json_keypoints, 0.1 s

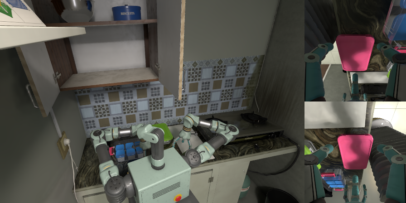R 297 -333 1015, 5 21 -98, -73 67 11, 118, tips 0 -67 147, 58 34 146, -58 34 146. L 354 -82 989, -5 -20 -98, 95 29 -10, 118, tips 0 67 147, 58 -34 147, -58 -34 147. Base. Camera -496 231 1864, 83 -35 -43, -41 -91 -4
{"right": {"points": [291.2, -357.7, 1132.4, 347.5, -379.2, 1007.8, 246.0, -286.8, 1022.5], "thumb": [0.0, -67.2, 146.5], "index": [57.9, 33.6, 146.4], "middle": [-57.9, 33.6, 146.4]}, "left": {"points": [359.5, -57.9, 1106.5, 419.5, -62.2, 981.9, 288.4, -102.0, 996.3], "thumb": [0.0, 67.0, 146.6], "index": [57.9, -33.6, 146.6], "middle": [-57.7, -33.5, 146.7]}, "base": [0.0, 0.0, 0.000]}

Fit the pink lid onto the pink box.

{"right": {"points": [291.3, -354.8, 1076.0, 347.3, -376.1, 951.3, 246.2, -284.0, 966.1], "thumb": [0.0, -67.6, 146.3], "index": [57.7, 33.3, 146.2], "middle": [-57.7, 33.3, 146.2]}, "left": {"points": [358.5, -59.7, 1044.3, 418.8, -63.9, 919.8, 287.3, -103.7, 934.0], "thumb": [0.0, 67.2, 146.6], "index": [58.2, -33.1, 146.5], "middle": [-58.0, -33.6, 146.7]}, "base": [0.1, 0.2, 0.000]}
